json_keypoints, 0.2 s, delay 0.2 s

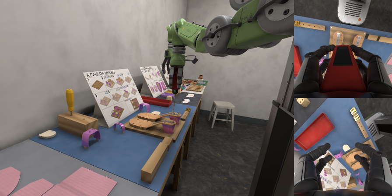R 424 -351 261, 0 0 -100, -82 57 0, 62, tips 18 -39 147, 18 39 147, -18 39 147, -18 -39 146. L 333 -123 222, 1 3 -100, -13 99 2, 35, tips 20 24 146, 18 -27 146, -18 -25 146, -18 24 146. Base. Camera 168 596 347, 39 -89 -26, -91 -41 4
{"right": {"points": [423.3, -351.5, 380.9, 457.1, -374.4, 260.8, 389.9, -327.4, 260.9], "thumb": [18.3, -39.2, 146.7], "index": [18.4, 38.9, 146.6], "middle": [-18.4, 38.9, 146.8], "ring": [-18.4, -39.4, 146.3]}, "left": {"points": [331.8, -126.0, 341.9, 329.3, -95.9, 222.6, 336.3, -150.0, 221.3], "thumb": [19.6, 24.0, 145.6], "index": [18.4, -26.5, 146.0], "middle": [-18.4, -25.0, 145.6], "ring": [-18.4, 24.2, 145.9]}, "base": [0.0, 0.0, 0.000]}

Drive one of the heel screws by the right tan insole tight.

{"right": {"points": [422.4, -350.8, 381.0, 456.5, -373.9, 261.0, 389.0, -326.6, 261.1], "index": [18.4, 39.2, 146.6], "middle": [-18.4, 39.2, 146.8], "ring": [-18.4, -39.7, 146.3]}, "left": {"points": [336.6, -149.0, 341.4, 335.5, -127.4, 221.7, 340.6, -166.7, 221.2], "thumb": [18.2, -14.0, 124.6], "index": [18.9, 26.6, 111.7], "middle": [-17.9, 25.7, 113.2], "ring": [-17.4, -26.6, 111.9]}, "base": [0.1, 0.0, 0.000]}
